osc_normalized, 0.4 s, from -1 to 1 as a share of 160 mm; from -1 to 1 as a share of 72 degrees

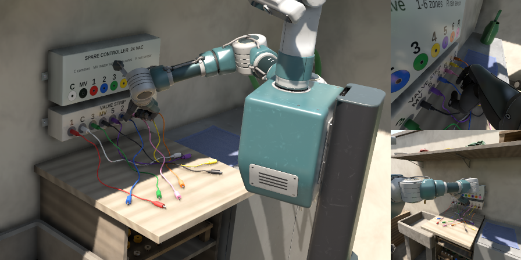R 620 -371 127, 47 -8 -88, -18 -98 0, 9, tips 18 29 106, 18 64 108, 7 43 75, -10 40 66, -22 39 59. Base. Camera -255 1251 864, 35 -86 -38, -91 -41 9

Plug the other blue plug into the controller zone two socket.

[0.002, 0.002, 0.009, -0.005, -0.003, 0.007, 0.80, 0.000, 0.000, 0.000, 0.000, 0.000, 0.000, 0.000, 0.000, 0.000, 0.000, 0.000, 0.000, 0.000, 0.000, 0.000, 0.000, 0.000, 0.000]
